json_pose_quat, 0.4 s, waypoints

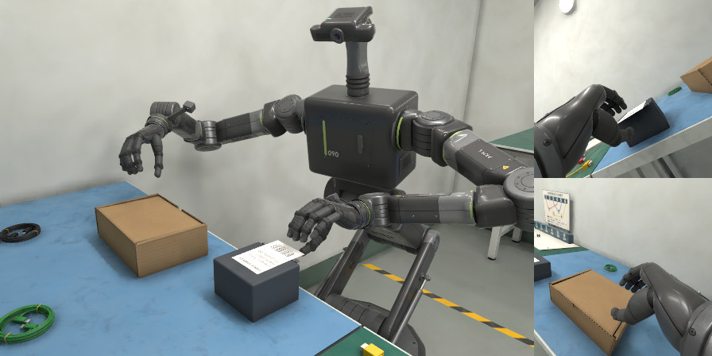R 581 -281 152, 33 51 -80, 90 9 42, 47, tips 15 16 125, 21 78 126, 4 78 125, -12 78 122, -28 80 109. L 534 150 80, 83 -15 -53, -53 9 -85, 38, tips 15 -20 124, 21 -74 125, 4 -73 125, -13 -74 122, -27 -76 109. Base. Camera 1153 591 459, -72 -62 -31, -65 76 0
{"right": {"position": [0.581, -0.281, 0.152], "rotation": [0.034, -0.596, -0.738, -0.315], "gripper": 0.047, "thumb": [0.015, 0.016, 0.125], "index": [0.021, 0.078, 0.126], "middle": [0.004, 0.078, 0.125], "ring": [-0.012, 0.078, 0.122], "little": [-0.028, 0.080, 0.109]}, "left": {"position": [0.534, 0.150, 0.080], "rotation": [0.310, -0.564, 0.670, -0.371], "gripper": 0.038, "thumb": [0.015, -0.020, 0.124], "index": [0.021, -0.074, 0.125], "middle": [0.004, -0.073, 0.125], "ring": [-0.013, -0.074, 0.122], "little": [-0.027, -0.076, 0.109]}, "base": [0.000, 0.000, 0.000]}

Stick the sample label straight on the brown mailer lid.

{"right": {"position": [0.580, -0.281, 0.153], "rotation": [0.034, -0.596, -0.738, -0.316], "gripper": 0.042, "thumb": [0.015, 0.020, 0.125], "index": [0.021, 0.075, 0.126], "middle": [0.004, 0.075, 0.125], "ring": [-0.012, 0.075, 0.122], "little": [-0.028, 0.078, 0.109]}, "left": {"position": [0.535, 0.149, 0.081], "rotation": [0.312, -0.563, 0.669, -0.372], "gripper": 0.035, "thumb": [0.015, -0.022, 0.124], "index": [0.021, -0.072, 0.125], "middle": [0.004, -0.070, 0.125], "ring": [-0.013, -0.071, 0.122], "little": [-0.027, -0.073, 0.109]}}
